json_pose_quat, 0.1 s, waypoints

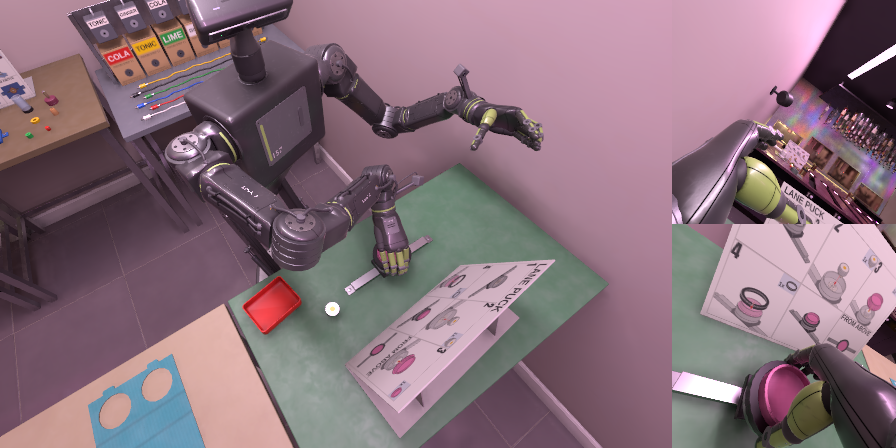R 441 1 66, 0 0 -100, 84 -54 0, 96, tips 16 -8 124, 21 103 125, 3 104 125, -13 101 121, -28 99 105. L 545 224 351, 40 -92 0, -85 -37 -38, 96, tips 15 12 123, 21 -106 124, 4 -106 125, -13 -107 122, -28 -104 102. Base. Camera 627 -401 870, -38 39 -83, 78 63 -6
{"right": {"position": [0.441, 0.001, 0.066], "rotation": [0.001, 0.878, 0.478, 0.000], "gripper": 0.096, "thumb": [0.016, -0.008, 0.124], "index": [0.021, 0.103, 0.125], "middle": [0.003, 0.104, 0.125], "ring": [-0.013, 0.101, 0.121], "little": [-0.028, 0.099, 0.105]}, "left": {"position": [0.545, 0.224, 0.351], "rotation": [0.264, 0.504, -0.496, 0.656], "gripper": 0.096, "thumb": [0.015, 0.012, 0.123], "index": [0.021, -0.106, 0.124], "middle": [0.004, -0.106, 0.125], "ring": [-0.013, -0.107, 0.122], "little": [-0.028, -0.104, 0.102]}, "base": [0.000, 0.000, 0.000]}

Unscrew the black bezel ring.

{"right": {"position": [0.438, 0.000, 0.064], "rotation": [0.001, 0.567, 0.824, -0.004], "gripper": 0.082, "thumb": [0.015, 0.035, 0.124], "index": [0.020, 0.079, 0.129], "middle": [0.005, 0.087, 0.126], "ring": [-0.012, 0.096, 0.122], "little": [-0.028, 0.097, 0.105]}, "left": {"position": [0.546, 0.223, 0.351], "rotation": [0.263, 0.505, -0.496, 0.656]}}
